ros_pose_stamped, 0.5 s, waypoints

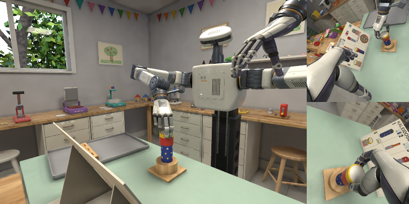R 541 23 174, -1 0 -100, 63 78 -1, 49, tips 16 14 124, 24 78 125, 6 79 125, -10 43 56, -22 42 51. L 498 322 403, 0 0 -100, -66 75 0, 96, tips 15 12 123, 21 -106 124, 4 -106 125, -13 -107 122, -28 -104 102. Base. Camera 1016 450 389, -68 -72 -14, -73 69 -2
right_pose: {position: {x: 0.5413, y: 0.0227, z: 0.1737}, orientation: {x: -0.334, y: -0.943, z: 0.001, w: 0.007}}
right_gripper: {position: 0.0493}
right_thumb: {thumb_x: 0.0160, thumb_y: 0.0144, thumb_z: 0.1242}
right_index: {index_x: 0.0239, index_y: 0.0783, index_z: 0.1249}
right_middle: {middle_x: 0.0064, middle_y: 0.0792, middle_z: 0.1251}
right_ring: {ring_x: -0.0102, ring_y: 0.0428, ring_z: 0.0558}
right_little: {little_x: -0.0221, little_y: 0.0421, little_z: 0.0505}
left_pose: {position: {x: 0.4978, y: 0.3220, z: 0.4034}, orientation: {x: -0.355, y: 0.935, z: -0.001, w: 0.002}}
left_gripper: {position: 0.0960}
left_thumb: {thumb_x: 0.0151, thumb_y: 0.0120, thumb_z: 0.1231}
left_index: {index_x: 0.0211, index_y: -0.1057, index_z: 0.1242}
left_middle: {middle_x: 0.0040, middle_y: -0.1062, middle_z: 0.1253}
left_ring: {ring_x: -0.0125, ring_y: -0.1069, ring_z: 0.1215}
left_little: {little_x: -0.0281, little_y: -0.1044, little_z: 0.1022}
base: {forward: 0.0000, left: 0.0000, turn_left: 0.000}

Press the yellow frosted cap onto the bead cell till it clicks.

right_pose: {position: {x: 0.5416, y: 0.0229, z: 0.1847}, orientation: {x: -0.334, y: -0.943, z: 0.003, w: 0.008}}
right_gripper: {position: 0.0566}
right_thumb: {thumb_x: 0.0158, thumb_y: 0.0100, thumb_z: 0.1242}
right_index: {index_x: 0.0238, index_y: 0.0826, index_z: 0.1251}
right_middle: {middle_x: 0.0066, middle_y: 0.0834, middle_z: 0.1251}
right_ring: {ring_x: -0.0106, ring_y: 0.0423, ring_z: 0.0557}
right_little: {little_x: -0.0217, little_y: 0.0422, little_z: 0.0504}
left_pose: {position: {x: 0.4983, y: 0.3220, z: 0.4031}, orientation: {x: -0.355, y: 0.935, z: -0.001, w: 0.002}}
